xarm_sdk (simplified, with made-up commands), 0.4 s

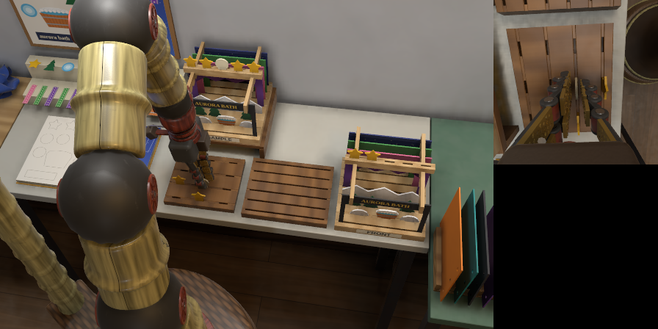R 380 307 47, 6 -8 -99, -83 -55 -1, 13. Base. Camera -62 -368 1172, 39 45 -81, 70 -71 -6
arm.set_servo_cartesian([380.2, 307.1, 47.2, -179.7, -6.0, -56.6])
arm.set_gripper_position(84)
base.move(0.0, 0.0, 0.0)

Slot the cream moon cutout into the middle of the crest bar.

arm.set_servo_cartesian([380.0, 307.2, 45.0, -179.5, -5.9, -56.6])
arm.set_gripper_position(0)
base.move(0.2, 0.1, 0.0)
